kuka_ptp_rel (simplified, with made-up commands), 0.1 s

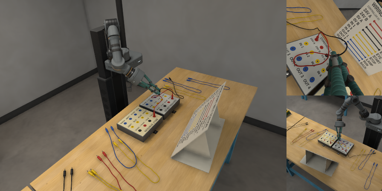R joints 63 -21 27 119 -89 -57 -15, 566 -234 160, 65 40 -65, 66 12 74, 14. Torso joints 766. Base. Camera 1135 -1095 832, -52 65 -56, 80 59 -5

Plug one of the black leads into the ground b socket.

PTP_REL {A1 0.76, A2 0.25, A3 3.90, A4 1.07, A5 7.11, A6 -2.06, A7 -10.12}
GRIP(0.0)
